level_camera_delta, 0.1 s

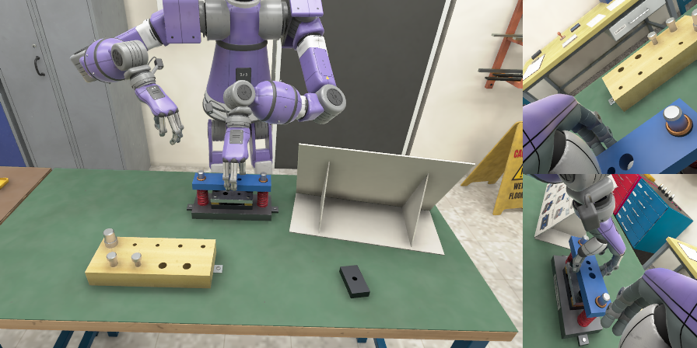R -240 440 854, -1 100 0, 76 0 -65, 41, tips 15 19 125, 24 75 126, 7 75 126, -10 40 66. L -62 528 778, 2 100 0, 2 0 100, 50, tips 15 -14 125, 23 -79 126, 7 -79 126, -10 -42 56. Base. Camera 632, 2 55 84, 100 -3 0

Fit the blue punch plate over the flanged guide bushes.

R500499500500500500501t499500500i500500500m500500500r500500499 L500484500500500500501t500501500i500498500m500499500r500500500 B500500500
